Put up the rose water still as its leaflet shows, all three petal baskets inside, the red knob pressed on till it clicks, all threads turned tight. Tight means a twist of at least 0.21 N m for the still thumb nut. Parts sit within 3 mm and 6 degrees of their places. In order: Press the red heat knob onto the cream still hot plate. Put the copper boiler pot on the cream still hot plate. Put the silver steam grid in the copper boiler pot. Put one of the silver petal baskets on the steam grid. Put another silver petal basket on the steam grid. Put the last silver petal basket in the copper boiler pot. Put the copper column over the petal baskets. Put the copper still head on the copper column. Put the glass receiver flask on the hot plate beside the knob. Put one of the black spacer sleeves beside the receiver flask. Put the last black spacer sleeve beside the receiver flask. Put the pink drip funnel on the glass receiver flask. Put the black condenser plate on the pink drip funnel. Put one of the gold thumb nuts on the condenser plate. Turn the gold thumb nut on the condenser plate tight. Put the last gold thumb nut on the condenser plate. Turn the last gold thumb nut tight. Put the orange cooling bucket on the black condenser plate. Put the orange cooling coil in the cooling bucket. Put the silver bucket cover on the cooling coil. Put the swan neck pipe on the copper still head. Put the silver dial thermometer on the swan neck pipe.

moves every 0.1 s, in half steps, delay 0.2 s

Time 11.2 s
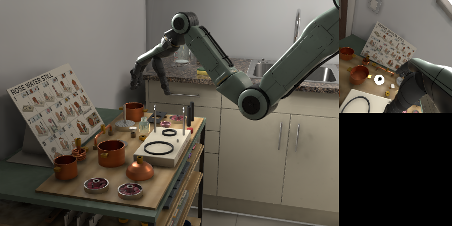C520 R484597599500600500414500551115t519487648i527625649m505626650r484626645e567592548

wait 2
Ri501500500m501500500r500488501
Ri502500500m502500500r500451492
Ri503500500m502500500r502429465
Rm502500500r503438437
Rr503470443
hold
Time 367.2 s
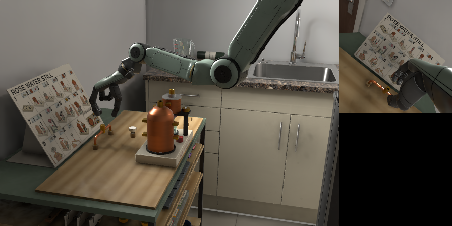C520 R441625619495600501402495521041t519526648i531587649m508586650r487549579e548574571

R496514500t500506499i500498500m500497499r500500498
R500512500t500501500i500499500m500499500r500500499
R500508500t500501500i500499500
R500504500t501506499i500497499m500497499r500500499
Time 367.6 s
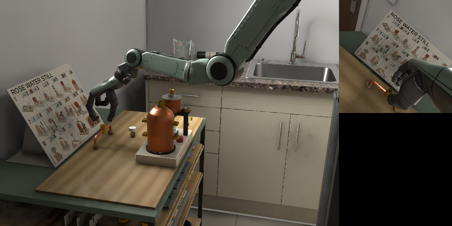C520 R438631619495600501402495517033t519530648i531583650m508582649r487549579e544572573

Rt500499500i500501500m499500500r500500501
Rt500505499i500498500m500498499r500500499
R500500500t500497501i500501501m500502501r500500501
hold
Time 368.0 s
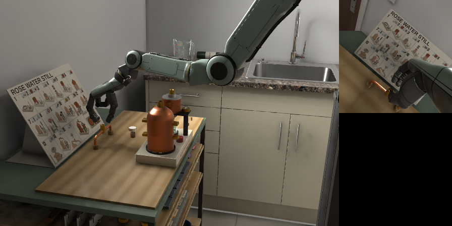C520 R438632619495600501402494517029t520533648i531582649m508580649r487548579e545572573

R500502500t500497501
R500510500
R500518500
R500526500
R500526500
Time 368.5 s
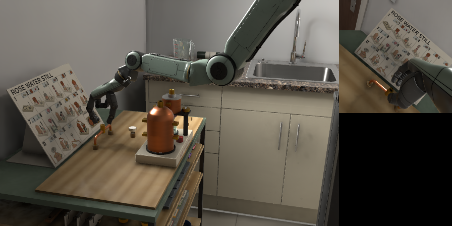C520 R438633619495600501402494517032t520531649i531582650m508581650r487549580e544572573

R500522500
R500514500
hold
hold
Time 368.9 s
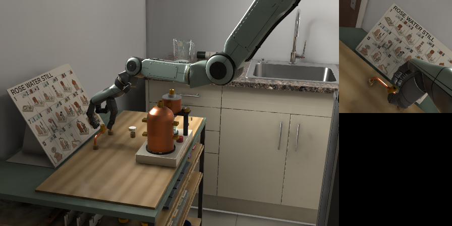C520 R438639619495600501402495517032t520531649i531582650m508582650r487549580e544572573

Rt500502500i500497500m500498500
Rt500506500i500494500m500495500
Rm500495500
Rt500505500i500494500m500495500
Rt500504500i500494500m500495500
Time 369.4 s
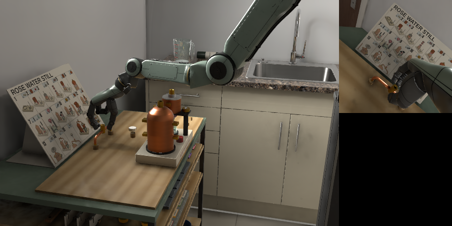C520 R438639619495600501402494517028t520532649i531580650m508580650r487549580e544572573

Rt500504500i500494500m500495500
Rt500504500i500494500m500495500
Rt500505500i500494500m500494500
Rt500502500m500494500
